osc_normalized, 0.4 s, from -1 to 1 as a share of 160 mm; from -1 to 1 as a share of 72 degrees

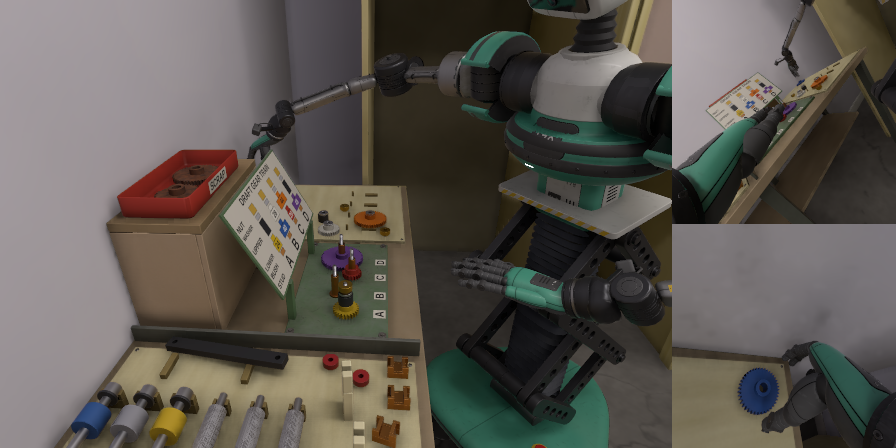R 462 -743 73, 1 0 -100, 43 -91 0, 89, tips 15 -5 125, 24 99 125, 6 99 125, -10 40 66, -22 39 60. L 318 108 50, 15 -44 -88, -31 83 -47, 30, tips 55 -104 74, 27 -144 97, 4 -153 102, -17 -145 98, -40 -122 85. Base. Camera 841 496 547, -40 -79 -47, -88 47 -3

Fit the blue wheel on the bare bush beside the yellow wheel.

[0.011, -0.003, -0.144, 0.000, 0.000, 0.000, -0.85, 0.000, 0.000, 0.000, 0.000, 0.000, 0.000, 0.000, 0.000, 0.000, 0.000, 0.000, 0.000, 0.000, 0.000, 0.000, 0.000, 0.000, 0.000, 0.000, 0.000, 0.000, 0.38, 0.000, 0.000, 0.000, 0.000, 0.000, 0.000, 0.000, 0.000, 0.000, 0.000, 0.000, 0.000, 0.000, 0.000, 0.000, 0.000, 0.000, 0.000]
